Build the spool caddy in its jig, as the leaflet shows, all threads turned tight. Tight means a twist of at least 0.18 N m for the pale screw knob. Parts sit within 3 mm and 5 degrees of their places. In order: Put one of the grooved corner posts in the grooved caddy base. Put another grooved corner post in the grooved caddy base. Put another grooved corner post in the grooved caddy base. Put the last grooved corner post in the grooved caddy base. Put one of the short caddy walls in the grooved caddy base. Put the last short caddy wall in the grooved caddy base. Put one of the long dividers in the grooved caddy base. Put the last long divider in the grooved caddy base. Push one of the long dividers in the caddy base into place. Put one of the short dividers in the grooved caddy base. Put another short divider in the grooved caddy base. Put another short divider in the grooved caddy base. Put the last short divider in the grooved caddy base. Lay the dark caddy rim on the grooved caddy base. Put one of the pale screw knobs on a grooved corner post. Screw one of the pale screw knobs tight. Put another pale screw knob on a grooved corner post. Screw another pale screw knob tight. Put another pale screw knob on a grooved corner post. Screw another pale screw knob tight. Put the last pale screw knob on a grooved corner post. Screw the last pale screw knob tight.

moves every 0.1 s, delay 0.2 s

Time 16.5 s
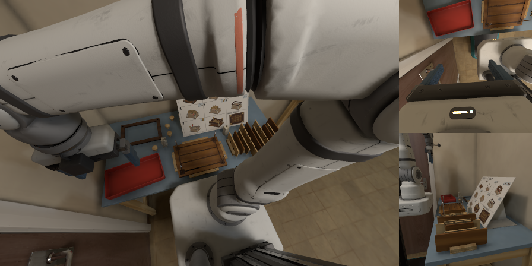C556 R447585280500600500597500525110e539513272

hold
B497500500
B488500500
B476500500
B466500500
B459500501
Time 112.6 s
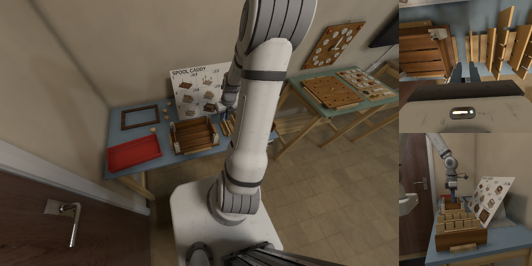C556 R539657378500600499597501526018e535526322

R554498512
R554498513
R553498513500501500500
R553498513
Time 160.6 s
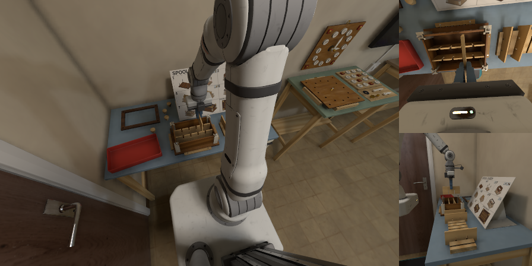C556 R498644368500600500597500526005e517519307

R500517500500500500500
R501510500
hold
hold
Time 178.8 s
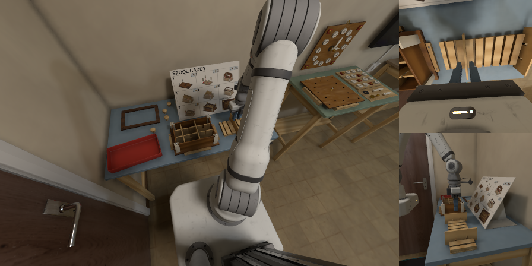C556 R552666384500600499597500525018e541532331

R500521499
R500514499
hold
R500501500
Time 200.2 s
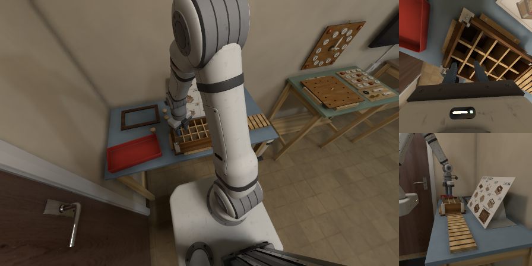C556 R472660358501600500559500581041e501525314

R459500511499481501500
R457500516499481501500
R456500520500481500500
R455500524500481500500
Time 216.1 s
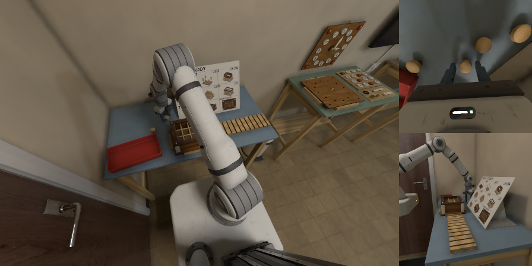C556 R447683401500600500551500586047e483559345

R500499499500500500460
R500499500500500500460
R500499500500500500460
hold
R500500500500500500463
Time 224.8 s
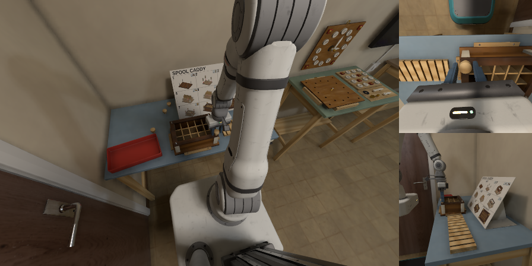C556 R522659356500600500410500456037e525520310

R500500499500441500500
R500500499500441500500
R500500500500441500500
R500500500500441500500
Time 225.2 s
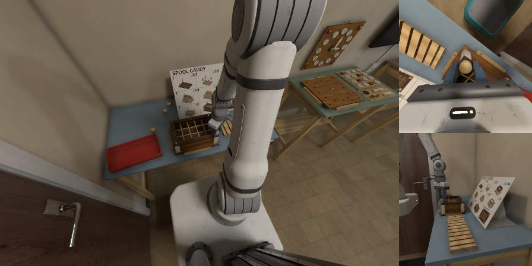C556 R522659356500600500459500409037e525520310

R500500500500442500500
R500500500500442500500
R500500500500441500500
R500500500499441500500
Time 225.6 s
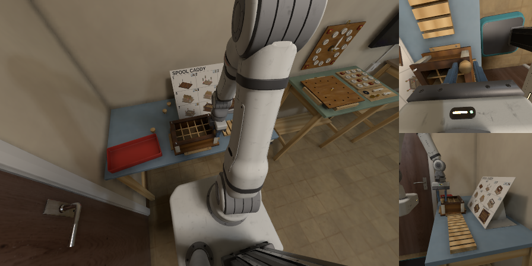C556 R522659356500600500548500412037e525520310

R500500500499441500500
R500500500500441500500
R500500500500441500500
R500499500500442500500
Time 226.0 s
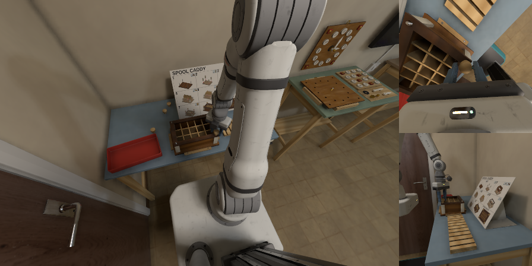C556 R522659356500600500594500466037e525520311

R500499500500442500500
R500500500500441500500
R500500499500441500500
R500500500500441500500
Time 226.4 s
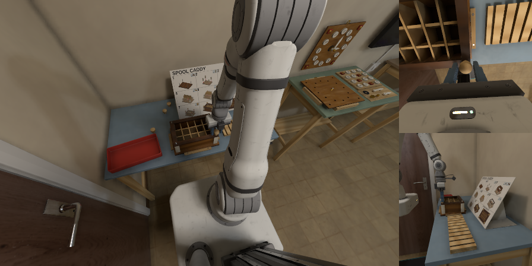C556 R522659356500600500584500554037e525520310

R500500500500441500500
R500500500500441500500
R500500500500441500500
R500500500500441500500
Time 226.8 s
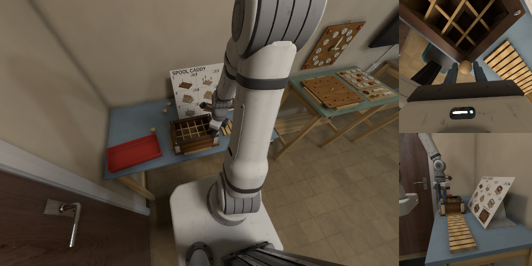C556 R522659356500600499518501598037e525520311

R500499500500442500500
R500499500500442500500
R500500500500441500500
R500500500500441500500
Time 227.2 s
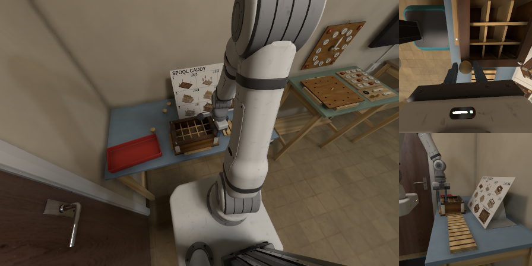C556 R522659356500600499441501581037e525520310

R500500500500445500488
R500500500500462500500
R501500500500486500500
R500500500500518500500
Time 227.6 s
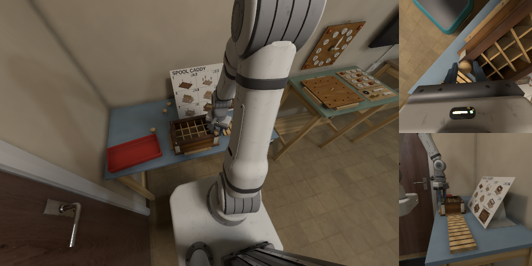C556 R522659356501600500403501525037e525520311

R500500500500543500500
R500500500500557500500
R500500500501560500493
R500499500501560500504
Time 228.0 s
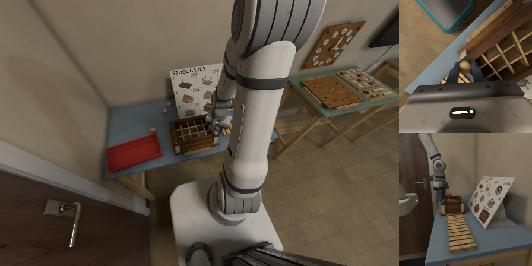C556 R522659356500600499416501554029e525520311

R500499500500559500500
R500499500500559500500
R500499500500560500500
R500499500500560500500
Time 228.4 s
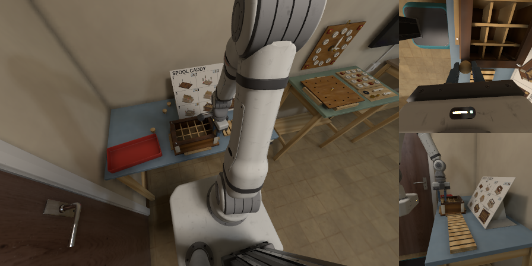C556 R522659356500600499483501598029e525520310

R500499500500560500500
R500499500500559500500
R500499500501559500500
R500499500501560500500
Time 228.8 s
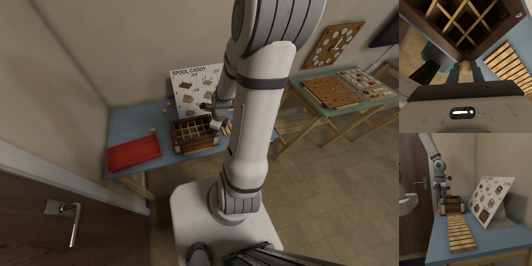C556 R522659356500600499569500572029e525520311

R500499500500560500500
R500499500500559500500
R500499500500559500500
R500499500500560500500
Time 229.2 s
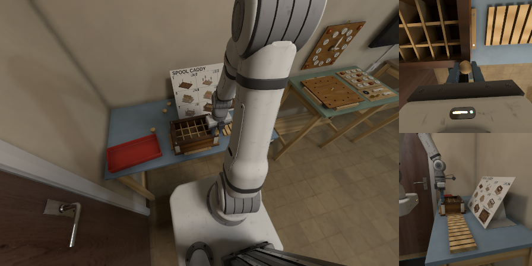C556 R522660356500600500600500498029e525520310

R500499500500560500500
R500499500500559500500
R500499500501559500500
R500499500501560500500
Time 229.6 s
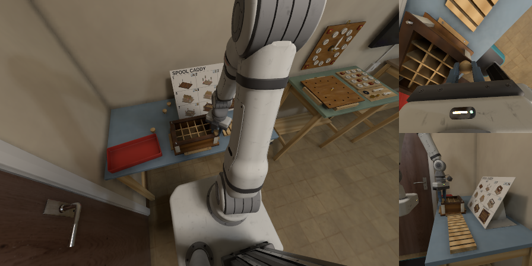C556 R522660356500600500566500425029e525520311

R500499500500560500500
R500499500500560500500
R500499500500559500500
R500499500500559500500
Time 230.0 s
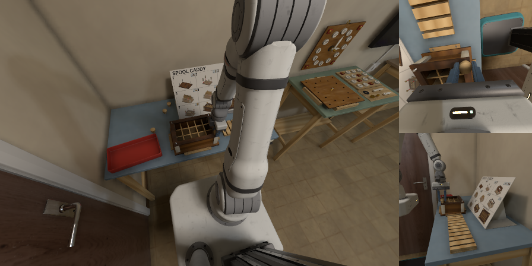C556 R522660356500600500489500401029e525520311

R500499500501560500500
R500499500501560500500
R500499500500556500500
R500499500500536500500
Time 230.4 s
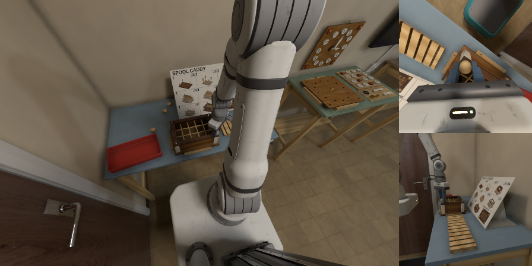C556 R522660356500600500419500441029e525520311

R500499500500515500500
hold
hold
hold
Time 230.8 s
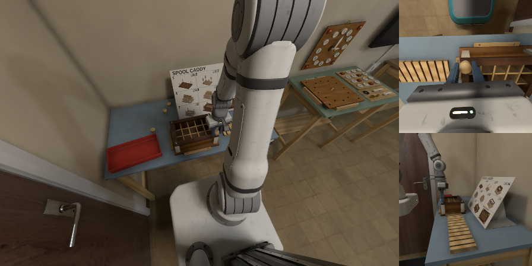C556 R522660356500600500405500470029e525520311

hold
R500498500
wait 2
R500498500500498500510
R500498500500493500507
R500498500500475500500
R500499499500455500500
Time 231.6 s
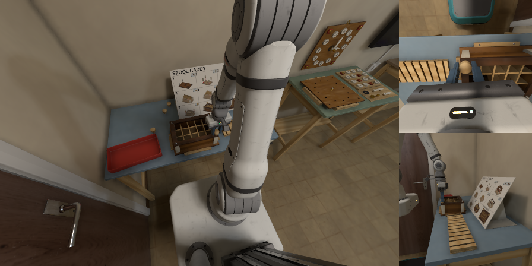C556 R522659356500600500406500466037e525520310

R500500499500444500500
R500500500500442500500
R500500500500441500500
R500500500500441500500
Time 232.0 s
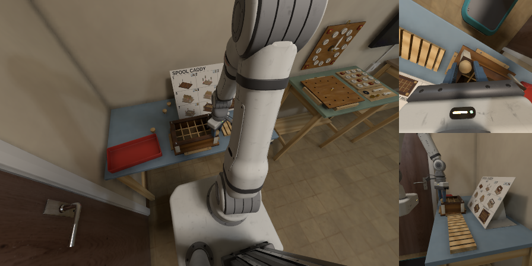C556 R522659356500600500449500414036e525520310

R500500500500441500500
R500500500500441500500
R500500500499441500500
R500500500499441500500
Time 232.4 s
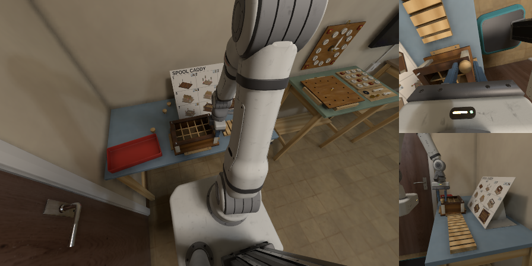C556 R522659356500600500539500408036e525520310

R500499500500441500500
R500499500500441500500
R500500499500441500500
R500500500500441500500
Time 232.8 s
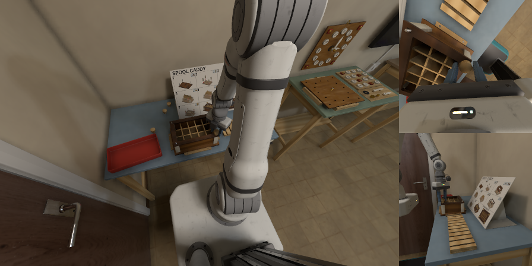C556 R522659356500600500590500456036e525520310

R500500500500442500500
R500499500500442500500
R500500500500441500500
R500500500500441500500
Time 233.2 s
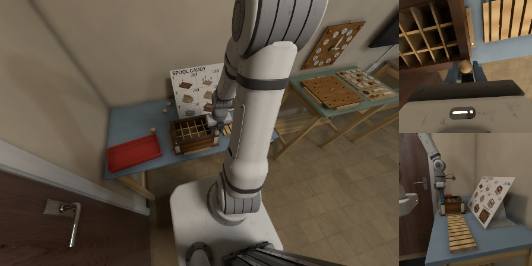C556 R522659356500600500589500545036e525520310

R500500500500441500500
R500500500500441500500
R500500500500441499500
R500500500500441499500
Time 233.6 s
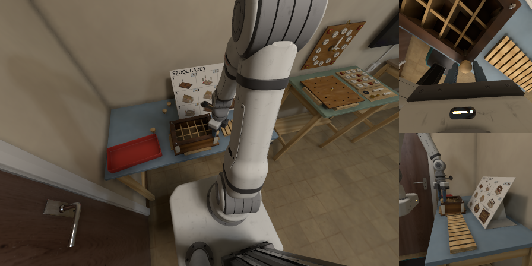C556 R522659356500600500538500593036e525520310

R500499500500441500500
R501499500500441500500
R501500500500441500500
R500500500500441500500
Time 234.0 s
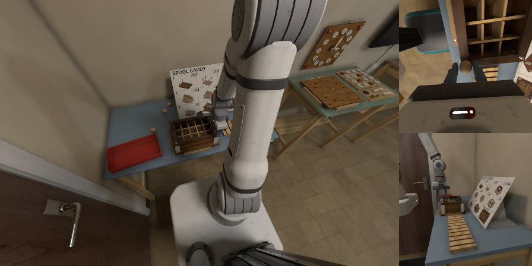C556 R522659356501600500449500586036e525520310

R500500500500441500500
R500500500500445500488
R500500499500463500500
R500500500500486500500
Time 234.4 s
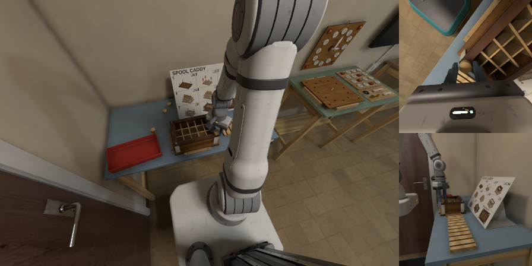C556 R522659356500600500403500525033e525520310

R500500500500518500500
R500500500500543500500
R500500500500557500494
R500500500500559500500
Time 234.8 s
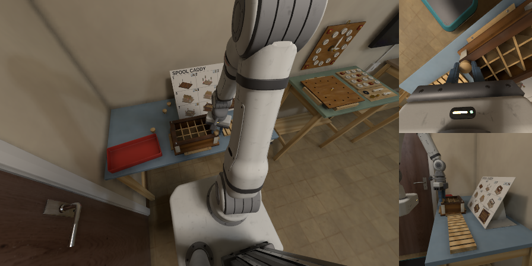C556 R522659356500600500416500554029e525520310

R500500500500559500500
R500499500500559500500
R500499500500560500500
R500499500500560500500
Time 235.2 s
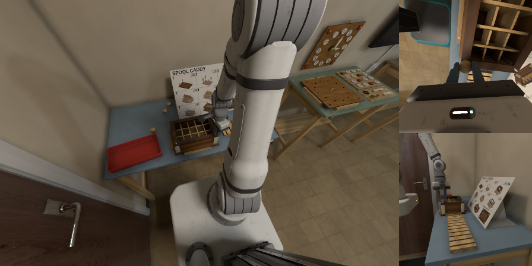C556 R522659356500600500472501596029e525520310

R500499500500560500500
R500499499500559500500
R500499499500559500500
R500499499500560500500
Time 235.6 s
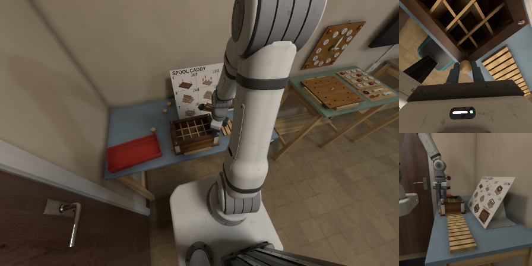C556 R522659356500600499561500580029e525520310

R500499499500560500500
R500499500500560500500
R500499500500559500500
R500499500500559500500
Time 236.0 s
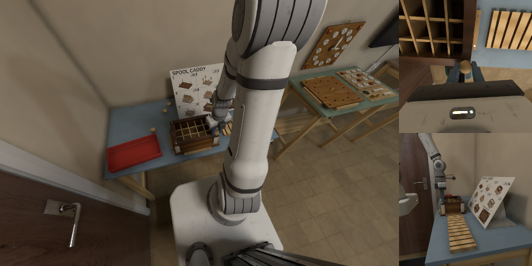C556 R522659356500600499600500509029e525520310

R500499500500560500500
R500499500500560500500
R500499500500559500500
R500499500500559499500
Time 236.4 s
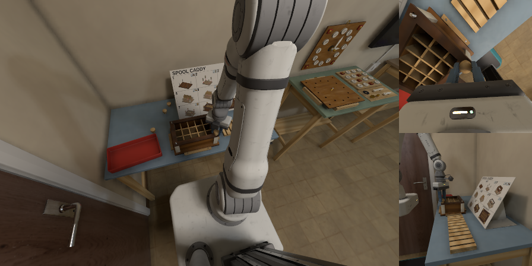C556 R522659356500600500580500440029e525520310

R500499500500560499500
R500499500500560500500
R500499500500559500500
R500499500500559500500
